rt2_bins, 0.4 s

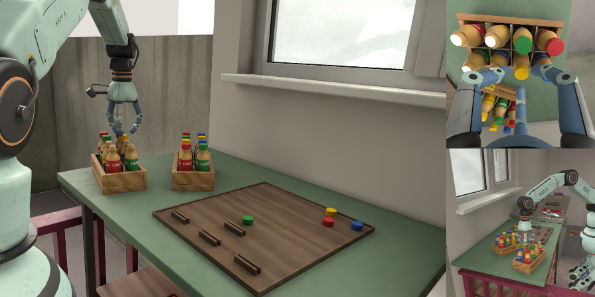R 433 440 154, 0 0 -100, 70 71 0, 39, tips 0 -27 146, 24 14 146, -24 14 146. Base. Camera -105 -475 382, 71 65 -26, 68 -73 6

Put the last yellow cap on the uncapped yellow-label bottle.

0 145 89 159 128 126 113 186 128 128 128 128 128 128 128 128 128 128 128 128
